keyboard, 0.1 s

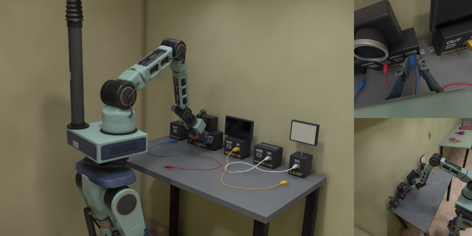R 187 616 2009, 51 67 54, 73 0 -68, 20. Base. Camera 687, 1 24 97, 100 -3 0

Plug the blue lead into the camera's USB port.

> x20
